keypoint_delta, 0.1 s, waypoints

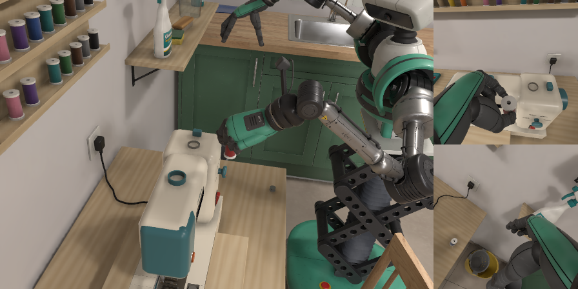R 108 437 1252, 0 100 0, -99 0 15, 96, tips 15 -12 123, 21 106 124, 4 106 125, -13 107 122, -28 104 102. L 68 510 788, -15 84 52, 96 0 28, 13, tips 16 -28 124, 16 -67 125, 6 -45 62, -10 -42 56, -22 -42 51. Camera 1644, 3 55 83, 100 -6 0

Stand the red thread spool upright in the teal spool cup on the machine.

R500500500 L435488415457500488484500486t501485496i502514496m500500501r500500500l501501501
